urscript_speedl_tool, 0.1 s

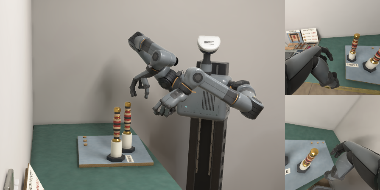R 1 350 1886, 0 100 0, -79 0 62, 61, tips 17 8 124, 27 85 125, 6 85 125, -13 40 67. L 110 390 1640, -18 90 39, 77 -12 63, 25, tips 18 -18 108, 26 -74 109, 6 -44 75, -13 -40 66. Camera 648, 1 18 98, 100 -4 0

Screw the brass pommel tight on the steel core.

speedl(in_tool([-0.093, -0.023, 0.039, 0.00, 0.00, 0.00]), a=5) # right
rq_move(93) # right
set_thumb([0.000, 0.000, 0.000]) # right
set_index([0.000, 0.000, 0.000]) # right
set_middle([0.000, 0.000, 0.000]) # right
set_ring([0.000, 0.000, 0.000]) # right
speedl(in_tool([0.000, 0.000, 0.000, 0.00, 0.00, 0.00]), a=5) # left
rq_move(189) # left
set_thumb([0.000, 0.000, 0.000]) # left
set_index([0.000, 0.000, 0.000]) # left
set_middle([0.000, 0.000, 0.000]) # left
set_ring([0.000, 0.000, 0.000]) # left
